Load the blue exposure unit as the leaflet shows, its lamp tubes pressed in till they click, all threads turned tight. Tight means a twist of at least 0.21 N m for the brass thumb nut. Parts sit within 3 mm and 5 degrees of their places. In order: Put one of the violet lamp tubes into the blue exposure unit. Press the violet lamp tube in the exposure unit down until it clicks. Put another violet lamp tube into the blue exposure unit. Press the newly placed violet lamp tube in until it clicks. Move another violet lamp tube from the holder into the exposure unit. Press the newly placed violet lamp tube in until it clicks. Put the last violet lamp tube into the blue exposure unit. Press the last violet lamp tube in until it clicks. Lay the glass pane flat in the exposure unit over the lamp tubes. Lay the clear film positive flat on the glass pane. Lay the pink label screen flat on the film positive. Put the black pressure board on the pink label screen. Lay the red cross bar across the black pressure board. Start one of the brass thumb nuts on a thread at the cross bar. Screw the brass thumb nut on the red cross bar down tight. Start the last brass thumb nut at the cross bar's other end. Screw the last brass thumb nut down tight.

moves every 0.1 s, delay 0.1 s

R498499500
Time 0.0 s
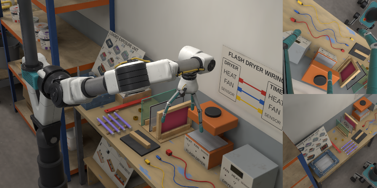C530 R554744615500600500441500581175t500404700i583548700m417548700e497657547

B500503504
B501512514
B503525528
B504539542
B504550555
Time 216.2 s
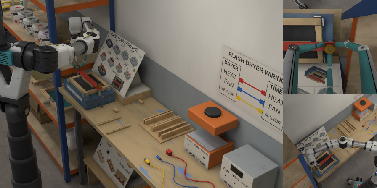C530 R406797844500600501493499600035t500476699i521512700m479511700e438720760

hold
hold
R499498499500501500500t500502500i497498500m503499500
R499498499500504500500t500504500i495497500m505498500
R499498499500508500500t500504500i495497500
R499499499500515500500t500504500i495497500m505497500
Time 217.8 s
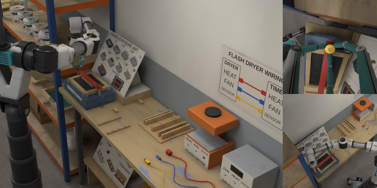C530 R407798844500600500599500513023t500482699i516508699m484509699e437722760

R499498499500576500500
R499499499500576500500
R499499499500576500500
R499499499500576500500e497506501
R499499499500577500500m521490492
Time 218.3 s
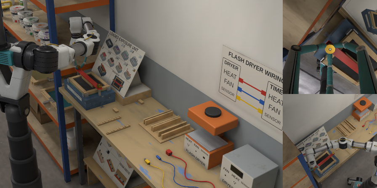C530 R407798844499600500554500416023t500482699i516508699m484509699e437723759

R498499499499577500500
R498498499499577500500
R498499499499576500500
R498499499500576499500t500512496i480492493m517491494
R498499498500576499500t500514496i478490492m519490493
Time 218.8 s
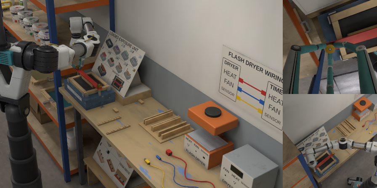C530 R407798844499600500464499407023t500482699i516508699m485510699e436724759

R498499498500576500500t500509497i483494494m514493495
R498499499500576500500i482493494e498508498
R498499499500577500500t500512496i480492493m516492494
R498499499500577500500i479492493m518492494
R498498499500577500500t500514496i478491492m519491493
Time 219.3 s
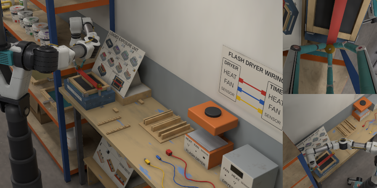C530 R407798844499600500401499484023t500482699i516508699m485509699e436727759

R498498499500576500500t500515495i476490491m521490492
R498498499500576500500
R498499499500572500500
R498498499500553500500
R498498499500531500500
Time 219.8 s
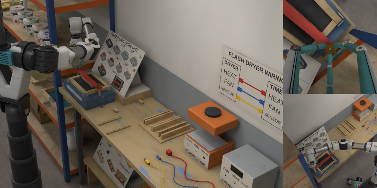C530 R407798844500600501442499582023t500482698i516508699m485509699e435729758

hold
hold
hold
hold
R498498500500496500500t500507498i488495496m511495497
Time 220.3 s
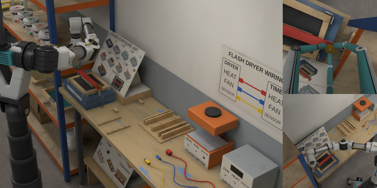C530 R407798844500600501458499591023t500482698i516508699m485509699e435729758

R498498500500489500500t500499500i500500501m500500501
R498498499500470499500i501500500m499501500
R498499499500449499500t500499500i501501500
R499499499500433500500t500499499i502501499m500502499
R499499499500426500500t500498500i503501500m499501500
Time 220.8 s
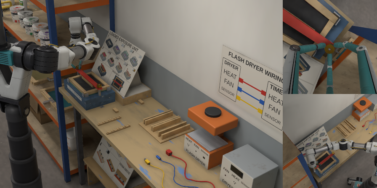C530 R406798844500600501430500571027t500480699i517510700m482510700e435728759

R500499499500424500500t500498500i502501500m498501500
R499499499500423500500
R499499499500422500500i502501500m498501500
R499499499500422500500
R499499499500422500500t500499501i501501500
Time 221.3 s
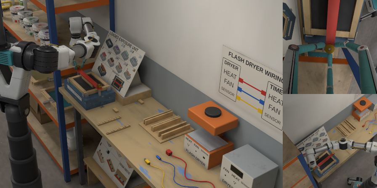C530 R406798844499600500403499476033t500477699i520511700m480511699e436726759

R499499499500422500500e498499501
R499499499500422500500
R498499499500422500500
R498499500501422500500
R498498500501422500500
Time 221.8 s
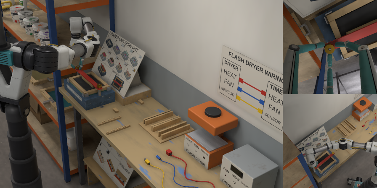C530 R407798844499600499474499403035t500476700i521512700m480512700e436725759

R499498499501422500500
R499498499500422500500
R499499499500423500500
R498499499500423500500
R498499499500423500500
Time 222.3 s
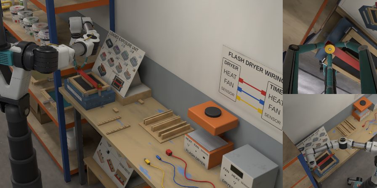C530 R407798844500600499578500438035t500476700i521512700m480512700e436723760

R499499499500422500500
R499499499500422500500
R499499499500422500500
R499498499500422500500
R499498499500422500500
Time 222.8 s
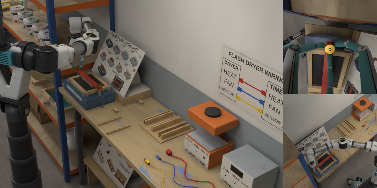C530 R407798844500600500596500527035t500476700i521512700m480512700e437721760

R498498499500422500500
R498499499500426500500
R498499499500446500500
R499499499500469500500
R499499499500487500500
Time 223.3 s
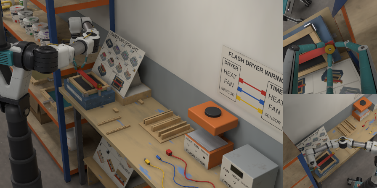C530 R406798844501600500534500594035t500476700i521512700m480512700e437720760

hold
hold
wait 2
R499499499500502500500t500505500i495498500m504497500
R499499499500504500500
R498499499500508500500t500505500i495497500m504498500
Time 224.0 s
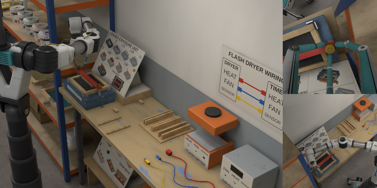C530 R407798844500600500528500596033t500477700i520511700m480511699e437720760

R498499499500515500500t500501500i495497500m501500500e497506500
R498499499500533500500t500504499i495497499m505497499
R498499499500552500500t500510496i488493495m512492495
R499499499500566500500t500513496i485492494m515490494
R499499499500573499500i485493494
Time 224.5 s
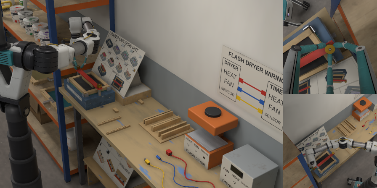C530 R406798844500600500555500583025t500481699i516508700m484510700e437721760

R499498500500575499500i484493494
R499498499500576499500
R499498499500576500500i484494494m513490495
R499498499500576500500
R499498499500576500500
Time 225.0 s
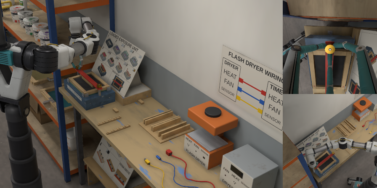C530 R406798844500600499600500498024t500482699i516509699m484509699e436722760

R499498499500576500500
R499498499500576500500
R499498499500576500500
R498498499500576500500
R498498498500574499500i485492494m515491494
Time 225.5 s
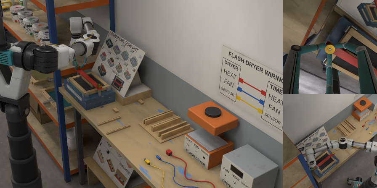C530 R407798844499600499550500413024t500482699i515509699m483508699e436723759

R498498498500563499500
R498498499500550499500t500512496i483491493m516491494e496506500
R498498499500539500500
R498498499500534500500t500511496i484494494m513490495
R498498499500532500500
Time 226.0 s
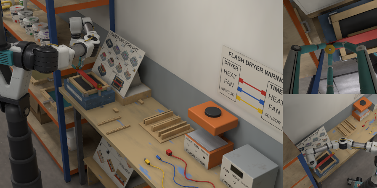C530 R407798844500600500470500404023t500482699i516507699m485511699e436725759

R498498499500531500500t500511497i481496494m512487495
R498498499500531500500t500513496i479495493m514485493
R498498499500531500500t500514496i477495492m516483493
R498498499500532500500t500515495i475495491m517482492
R498498499500532500500i475496491
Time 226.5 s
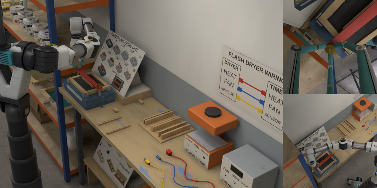C530 R407798844499600500433500425023t500483699i516506699m485511699e436726759

R498498499500532500500i474497491m515481492
R498498499500530500500
R498498499500525500500i473500491m514478492
R498498499500519500500
R498498499500515500500i472503492m513476492
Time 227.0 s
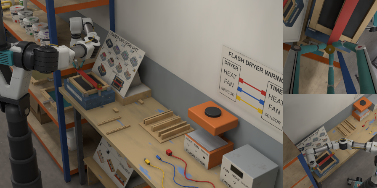C530 R407798844499600500409499458022t500483698i517504699m487512699e436726759

R498498499500512500500
R498499499500498500500i472504492m512475492
hold
hold
hold
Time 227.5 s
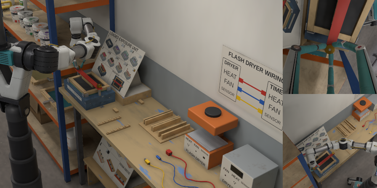C530 R407798844499600500406499466022t500483698i516504699m486512699e436727759

hold
R498498500t500510497i482500495m510484494
R498495500t500503499i495501499m503495499
R498484499t500499500i500501500m499500500
R498470498502500498500t500499500i501501500m498500500
R497454491505500496500t500499500i501502500m498501500
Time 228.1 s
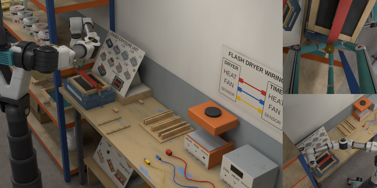C530 R407797844499600500407499464025t500481699i518504699m485513699e436726759

R496447481509500493500t500496500i504503500m496502500
R495445470512500490500t500490500i508508500m491504500
R493447460513500489500t500485501i512510500m487505500
R492453453513500489500t500482501i514511500m484507500
R491459451513500490500i510508500
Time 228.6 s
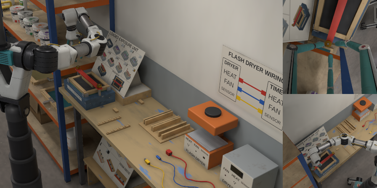C530 R406778837508599512407512465045t500471699i525512699m476516699e448720754

R492467455511500491500t500494500e525485484
R493475462508500492500i502502500e519482488
R495484475505501495500m499500500e513483492
hold
hold
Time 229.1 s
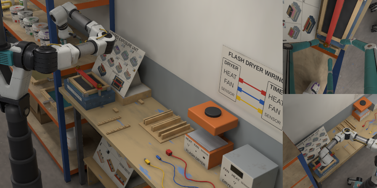C530 R405765822520594528410529468069t500459700i535520699m465521699e458714748

hold
hold
hold
hold
hold
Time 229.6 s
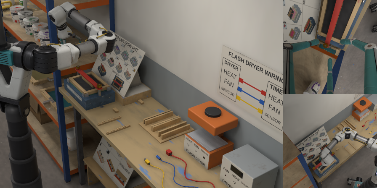C530 R404765821521594528409529469070t500459700i536520699m465521699e459712747

hold
hold
hold
hold
hold
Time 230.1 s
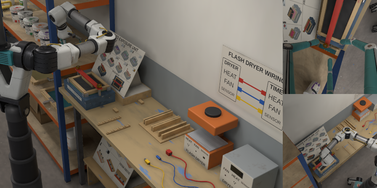C530 R404765821521594528409529469070t500459700i536520699m465521699e458712747

done
